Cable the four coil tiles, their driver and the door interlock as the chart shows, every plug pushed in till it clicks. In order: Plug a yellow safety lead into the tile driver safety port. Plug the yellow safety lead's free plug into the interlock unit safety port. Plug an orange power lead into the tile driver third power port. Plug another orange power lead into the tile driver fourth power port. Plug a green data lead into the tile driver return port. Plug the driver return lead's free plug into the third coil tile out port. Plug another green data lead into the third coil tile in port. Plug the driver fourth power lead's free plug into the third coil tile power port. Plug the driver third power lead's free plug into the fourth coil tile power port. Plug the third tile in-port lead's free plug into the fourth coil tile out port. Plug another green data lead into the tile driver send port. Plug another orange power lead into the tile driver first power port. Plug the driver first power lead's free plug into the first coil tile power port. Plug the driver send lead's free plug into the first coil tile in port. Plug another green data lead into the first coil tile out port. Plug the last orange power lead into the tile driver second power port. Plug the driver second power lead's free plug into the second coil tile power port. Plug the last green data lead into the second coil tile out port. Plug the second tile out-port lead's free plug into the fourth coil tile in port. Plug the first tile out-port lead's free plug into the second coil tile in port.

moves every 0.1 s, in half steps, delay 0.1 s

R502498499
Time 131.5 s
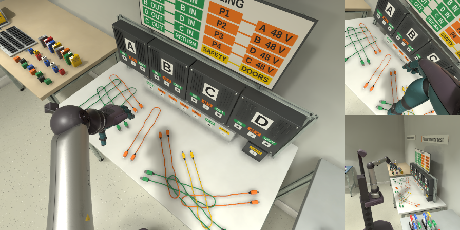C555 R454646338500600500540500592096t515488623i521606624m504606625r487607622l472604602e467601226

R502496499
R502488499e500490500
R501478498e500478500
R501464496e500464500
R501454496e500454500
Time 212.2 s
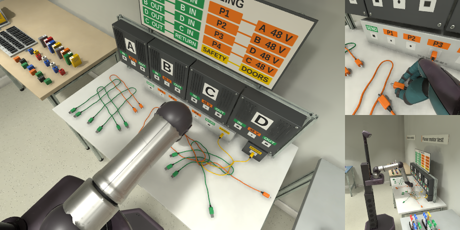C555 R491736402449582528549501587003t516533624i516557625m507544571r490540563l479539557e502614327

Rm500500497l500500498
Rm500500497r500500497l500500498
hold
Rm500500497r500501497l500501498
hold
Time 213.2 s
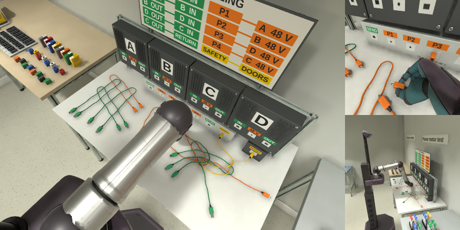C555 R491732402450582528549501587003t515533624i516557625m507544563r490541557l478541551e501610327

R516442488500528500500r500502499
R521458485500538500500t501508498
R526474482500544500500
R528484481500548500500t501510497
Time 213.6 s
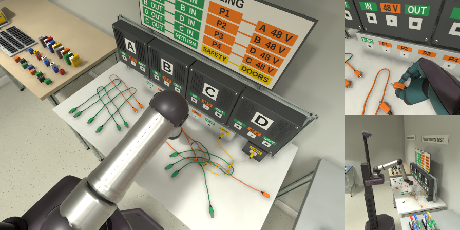C555 R494724401454582536562501579004t515532624i516558625m507545562r490543556l478542551e496600328

R531490479500550500500
R531492479501552498500
R530492481501552498500t501509498
R530492481499552498500t501511497i501490497
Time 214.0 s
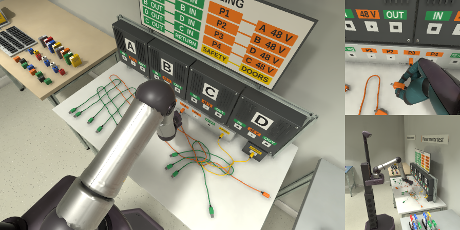C555 R499722398465581547581501559004t515532624i516558625m507545562r490543556l478542551e486597333

R530492481498552499500t501513496i502488496
R530492481500552500500t502515495i503486495
R528492481500552500500t502516495i503484494
R528494481500552500500t502518494i503482493
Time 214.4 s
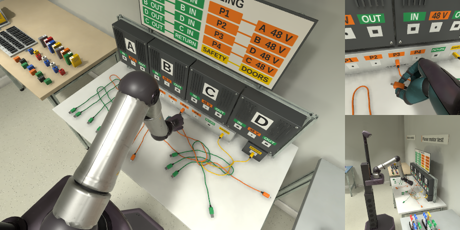C555 R504721396480582554594501534004t515533624i517558625m507545562r490543556l478542551e476596337

R528494483500552500500i502481492
R528494483500550500500t502519493e420506528
R527492485501550498500e416510527
R529492485499552498500t502516495i503484494
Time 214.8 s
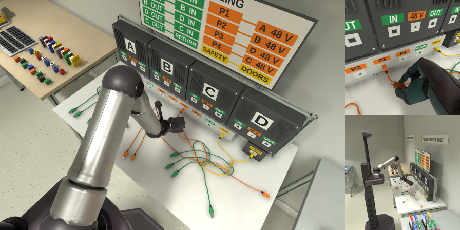C555 R509720394495582558600501507003t516533624i516557625m507545562r490543556l478542551e465596341

R527492485498552499500t502517494i503482493
R529492485500552500500t502519493i503481492
R527492485500552500500
R527492485500550500500t502516495i503484494
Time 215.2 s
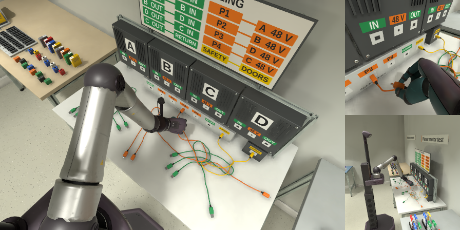C555 R514719392512582556598500479003t516533624i516557625m507545562r490543556l478542551e454598344

R527494485500550500500t502513496i503486495
R528496487500550500500t501511497i502488496
R531504494500546500500t501508498i501492497
R533510501500540500500
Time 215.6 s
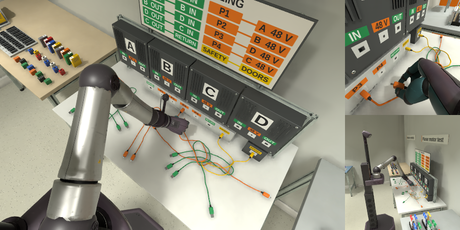C555 R520718390527582551589500454004t516533624i516558625m507545562r490543556l478542551e456599344

R538522514499532502500
R540534528499524502500
R542538534
R536538535
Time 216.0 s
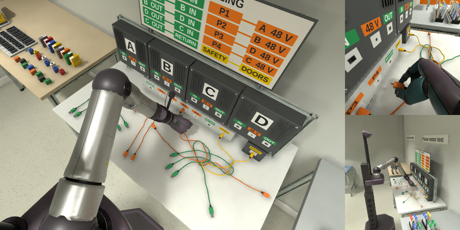C555 R526722393535582546579500439004t516532624i516558625m507545562r490543556l478542551e463607345

R525526523
hold
R505504504
Rt500509497
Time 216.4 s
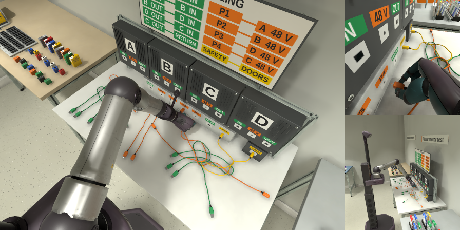C555 R529726397536582545578500438004t516532624i516558625m507545562r490543556l478542551e466612346

hold
hold
R509498506500498500500
R515498512499494502500
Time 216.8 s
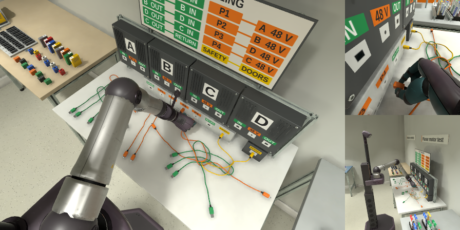C555 R530726397535582545578500438004t516532624i516558625m507545562r490543556l478542551e466612346

R517498515
R515498512
R509498511
R510498509
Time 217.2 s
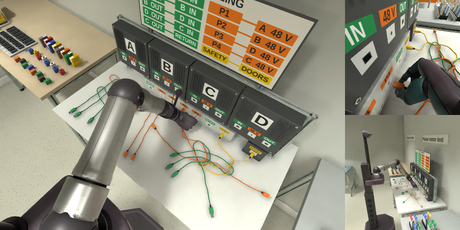C555 R532726400534582545580501440004t516532624i516558625m507545562r490543556l478542551e469614345

R507498506
hold
Ri502491497
Rt501511497i502489496
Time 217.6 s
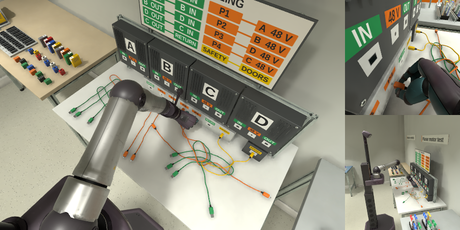C555 R533726401534583545580501440004t515533624i516558625m507545562r490543556l478542551e469614345

Rt501513496i502487495
Rt501515495i502485494
Rt502520493i503481492m500500501
Rt503528488i505473487
R500498500t504529488i506472486
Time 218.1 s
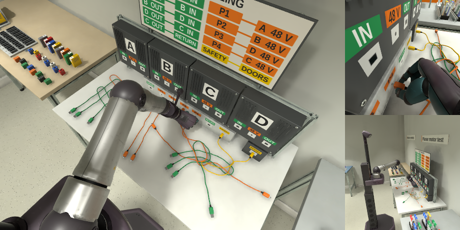C555 R533726401534583545580501440003t515533624i516557625m507545562r490543556l478542551e469614345

R501498502
R502498507
R505498512
R508496515
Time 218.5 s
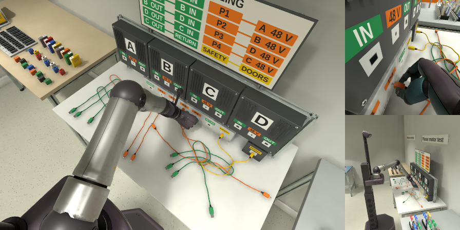C555 R533726401534583545580500440003t515534624i516557625m507545563r490543556l478542551e470615345

R510496517
R509496519
R509496521
R507498519
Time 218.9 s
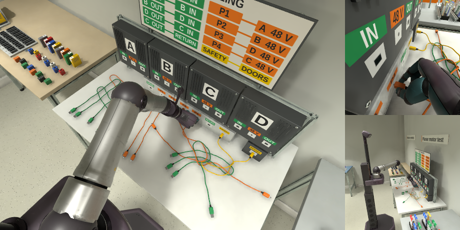C555 R534726403534583545580500439002t514534624i516558625m507545563r490543556l478542551e471616345

Re499510502
hold
hold
hold
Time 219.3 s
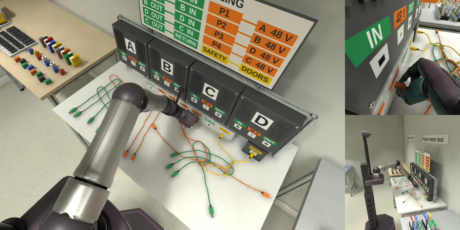C555 R534726403534583545579500439002t514535623i516558625m507545563r490543556l478542551e470617345

hold
R503498505t503514495i503484494
R501498496t501500500i500499500
R499498496t500498500i500502500
R500498494t500496500i499504500
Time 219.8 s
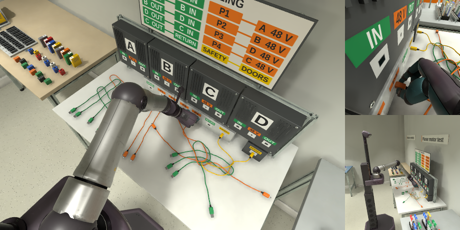C555 R534726403534583545580500440004t513533624i516559626m507545563r490543556l478542551e470616345

R494490490t501492500i500508499m500500502r500499502l500499501
R488478482t501491501i499509500m500498506r500496503l501497503
R474464468t502495501i500506500m500499504r500499505l501498505
R459458453m499499507r500499504e464438496
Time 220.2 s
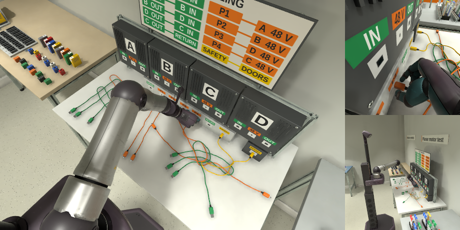C555 R533725402534582546580501440016t514525624i515568625m507544567r490541558l478539553e469612345

R449458445m499500505r500501505e454434496
R444462441500496500500t500501500m500500505r500499505l500501503
R451470443498490499500m500500502
R462478448500482500500m500500502r500500502l500500502
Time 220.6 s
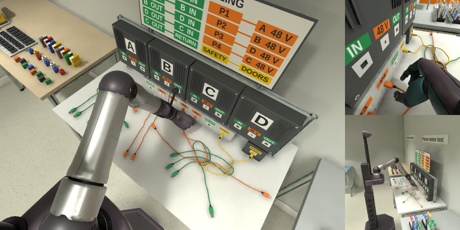C555 R525718394533582546581501441016t515525624i515569625m506544573r490540564l479540557e461601344

R473486455500474500500r500500501l500500501
R482492460500466500500
R491496466500460500500l500500501
R496500470500456500500
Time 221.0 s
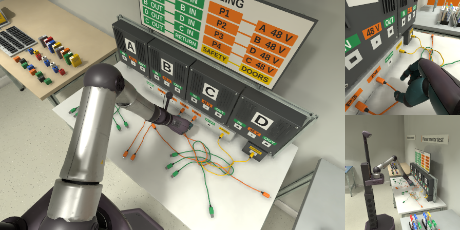C555 R521716388526582551589500453016t515525624i515569625m506543574r490540566l478540559e454597343

R499502473500456500500
R501504473498458501500l501499501
R501504475499458502500
R502504478499456502500
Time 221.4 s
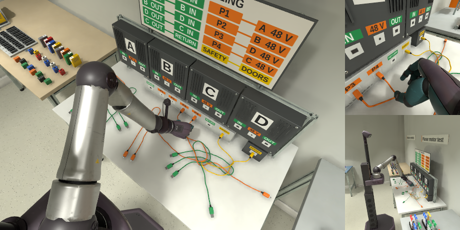C555 R520717384514582555597500475016t515525624i515569625m506543574r490540566l479539560e456595343

R501502480502456501500
R501500482502456501500
R499500481502456501500
R501502482502456501500
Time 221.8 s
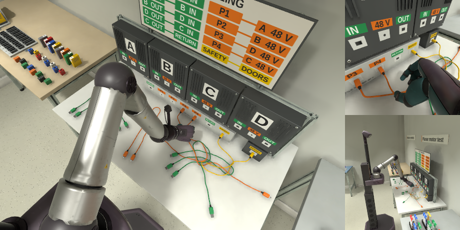C555 R520717381501583556600500498016t515525624i515569625m506543574r490540566l479539560e471592338

R501502482502456501500
R501502482502456501500
R501502480502456501500
R501502480502456501500e569502459
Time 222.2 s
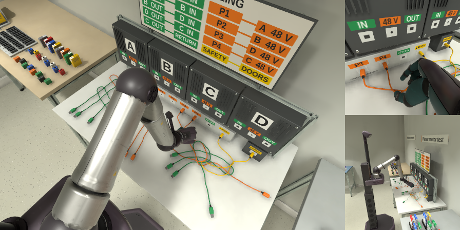C555 R520718378488582555598500522016t515525624i515569625m506543574r490540566l479539560e484592332

R503502480500456500500
R503502482500456500500
R503502482500456500500
R503502482500456500500
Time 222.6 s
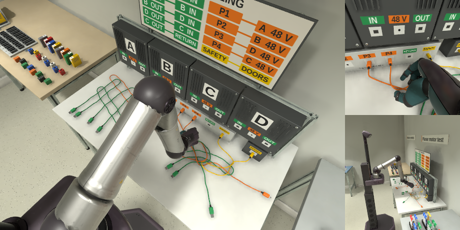C555 R520719376475582551590500544016t515525624i515569625m506543574r490540566l479539560e494592326

R501502480499456502500
R501502482501458502500
R501502482502458501500
R501502482502458501500
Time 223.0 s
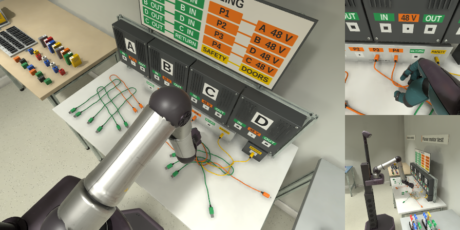C555 R520719373463582544577500564016t515525624i515569625m506543574r490540566l479539560e502593319

R501502482500456500500
R501502482500456500500
R501502482500456500500
R501502482500458500500
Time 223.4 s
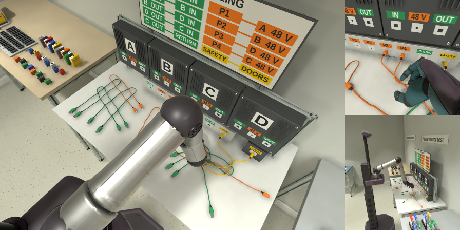C555 R519720370454582534560500580016t515525624i515569625m506543574r490540566l479539560e507596315

R500504484500458500500
R500504484500458500500
R500504484499456502500
R498502483499456502500
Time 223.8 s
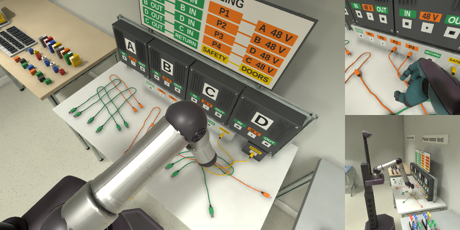C555 R519720367448582523540500592016t515525624i515569625m506543574r490540566l479539560e508599315

R498502483500456500500
R498502483500458500500
R498504483500458500500
R498502485500458500500
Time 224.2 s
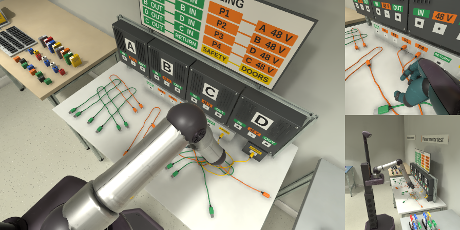C555 R519721364444582510517500599016t515525624i515569625m506543574r490540566l479539560e509603317

R498502485500456500500
R496502484500456500500
R495506482499452502500
R493510479499452502500
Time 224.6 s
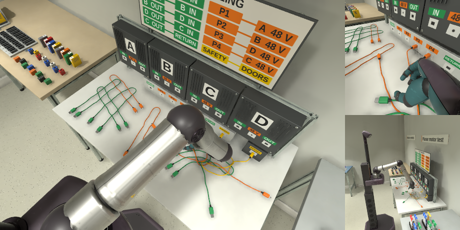C555 R519721362443582496493500600016t515525624i515569625m506543574r490540566l479539560e509608319

R491514481500456500500
R486520482500464500500
R483522485
R482522489500488500500
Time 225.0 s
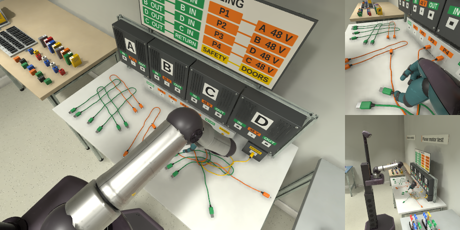C555 R518724358445582483471500596016t515525624i515569625m506543574r490540566l479539560e508614321

R488516492
hold
hold
hold
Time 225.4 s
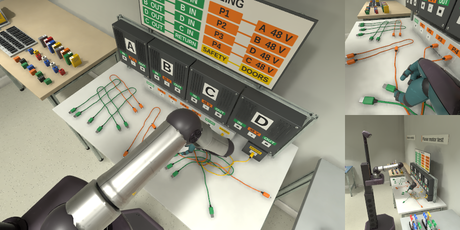C555 R516727357446582481467500595016t515525624i515569625m506543574r490540566l479539560e508615322

hold
R485518496500502500500
R471538492500504500500
R462552488
R462552488500504500500
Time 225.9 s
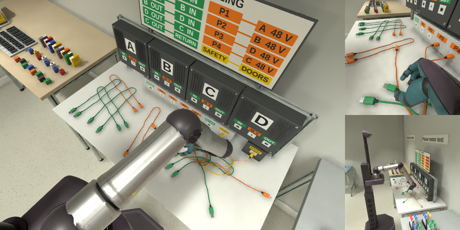C555 R513730357445582482468500595016t515525624i515569625m506543574r490540566l479539560e508617322

R472538490
hold
hold
hold
